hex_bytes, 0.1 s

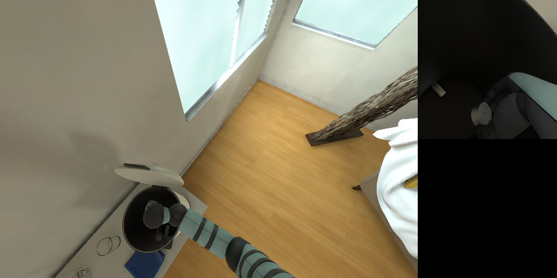R -233 793 -17, 31 94 12, -95 31 0, 30, tips 15 24 124, 23 71 126, 5 67 125, -12 62 122, -31 63 109. Base. Camera 1839, 0 90 44, 100 0 0

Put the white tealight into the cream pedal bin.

81D84489B8A67AF6CCD71800800800800800800800800800800800800800800800800800800
